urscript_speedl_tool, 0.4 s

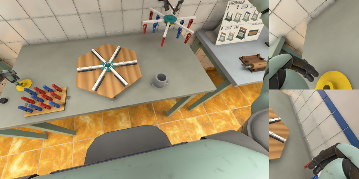R 157 234 512, 0 100 0, -71 0 70, 26, tips 13 20 105, 18 59 105, 3 59 105. L -673 541 340, 0 100 0, 66 0 -75, 42, tips 13 -12 105, 18 -66 106, 3 -67 106. Base. Camera 587, 2 88 48, 100 -2 0

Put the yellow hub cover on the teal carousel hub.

speedl(in_tool([0.000, 0.000, 0.000, 0.00, 0.00, 0.00]), a=5) # right
rq_move(173) # right
set_thumb([0.000, 0.000, 0.000]) # right
set_index([0.000, 0.000, 0.000]) # right
set_middle([0.000, 0.000, 0.000]) # right
speedl(in_tool([0.008, 0.001, 0.049, 0.01, 0.00, -0.01]), a=5) # left
rq_move(122) # left
set_thumb([0.000, 0.000, 0.000]) # left
set_index([0.000, 0.000, 0.000]) # left
set_middle([0.000, 0.000, 0.000]) # left
set_base([0.000, 0.000, 0.000])
